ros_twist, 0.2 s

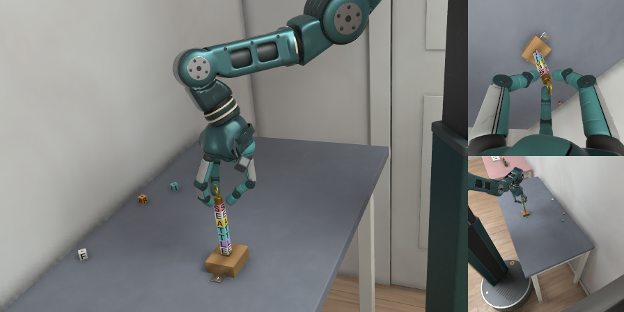R -16 498 158, 9 24 -97, 36 90 26, 27, tips 0 -22 152, 19 11 153, -19 11 153. Camera -872 530 644, 90 -7 -43, -14 -98 -12

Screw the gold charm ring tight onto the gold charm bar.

twist: {linear: {x: 0.000, y: 0.002, z: 0.000}, angular: {x: 0.01, y: 0.01, z: 2.06}}
gripper: {position: 0.028}
thumb: {thumb_x: 0.000, thumb_y: 0.000, thumb_z: 0.000}
index: {index_x: 0.000, index_y: 0.000, index_z: 0.000}
middle: {middle_x: 0.000, middle_y: 0.000, middle_z: 0.000}
